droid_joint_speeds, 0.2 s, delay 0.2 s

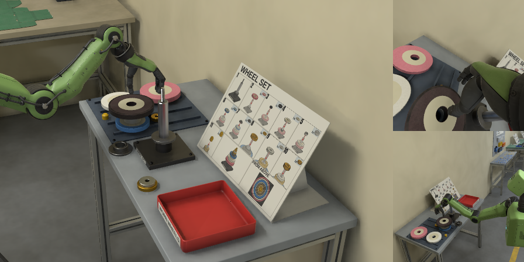R joints 51 17 76 -93 18, 679 -333 136, -1 0 -100, 88 -47 -1, 70, tips 15 4 124, 21 90 125, 4 89 125, -13 90 121. Torso joints 628. Base. Camera -338 -1612 930, 61 62 -50, 72 -69 2

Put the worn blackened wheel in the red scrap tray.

[-0.04, -0.01, 0.00, 0.04, 0.01, 0.27, 0.000, 0.000, 0.000, 0.000, 0.000, 0.000, 0.000, 0.000, 0.000, 0.000, 0.000, 0.000, 0.000, 0.000, 0.000, 0.00]
